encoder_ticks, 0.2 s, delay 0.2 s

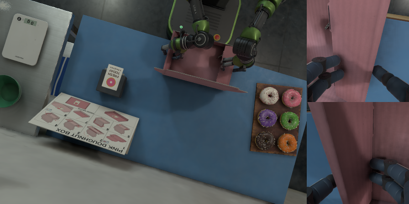R joints -28 3 88 -57 -102 -68, 493 -157 27, 25 -25 -93, -3 96 -27, 30, tips 0 -23 144, 12 25 145, -12 24 146. L joints -15 -1 106 -29 -101 -74, 485 143 65, 22 -23 -95, -3 97 -24, 44, tips 0 30 145, 12 -34 146, -12 -28 146. Torso joints 679. Base. Camera 793 -157 1377, -3 -1 -100, -28 96 0
1731,2084,3047,1405,893,1279,30,0,-23,144,12,25,145,-12,24,146,1876,2034,3250,1720,898,1207,44,0,30,145,12,-34,146,-12,-28,146,679,0,0,2048

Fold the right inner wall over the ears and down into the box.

1779,2061,3097,1485,931,1263,25,0,-21,144,12,21,146,-12,22,146,1871,2033,3240,1711,903,1212,30,0,29,145,12,-29,147,-12,-29,146,678,0,0,2048
